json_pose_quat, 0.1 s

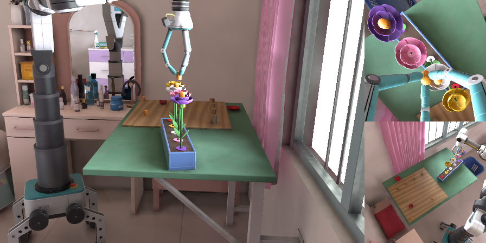R 446 -673 1078, 0 5 -100, -7 100 4, 13, tips 0 -11 198, 12 6 198, -12 7 199. Base. Camera 22 -1792 1253, 35 89 -28, 93 -36 2
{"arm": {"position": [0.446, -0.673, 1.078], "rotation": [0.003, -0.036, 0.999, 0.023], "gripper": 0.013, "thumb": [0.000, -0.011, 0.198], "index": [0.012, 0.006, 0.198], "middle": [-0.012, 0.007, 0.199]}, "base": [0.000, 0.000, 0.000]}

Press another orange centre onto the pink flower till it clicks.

{"arm": {"position": [0.438, -0.709, 1.052], "rotation": [0.002, -0.037, 0.999, 0.016], "gripper": 0.000, "thumb": [0.000, -0.003, 0.196], "index": [0.000, 0.000, 0.194], "middle": [0.001, 0.000, 0.194]}}
